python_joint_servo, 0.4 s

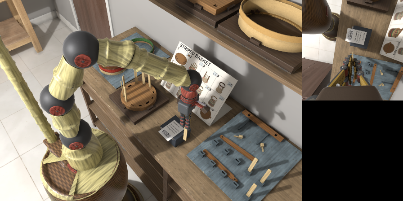R joints 33 -2 26 104 -1 52 -131, 429 -263 232, -1 -2 -100, 99 15 -1, 4. Torso joints 205. Base. Camera -149 -652 1223, 44 47 -77, 70 -71 -3
arm.servo_j([0.575, -0.039, 0.447, 1.813, -0.024, 0.912, -2.280])
arm.gripper.move(0.004)
torso.move(0.205)
base.move(0.000, 0.000, 0.000)

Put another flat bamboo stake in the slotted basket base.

arm.servo_j([0.347, -0.161, 0.465, 1.943, -0.009, 0.901, -2.164])
arm.gripper.move(0.000)
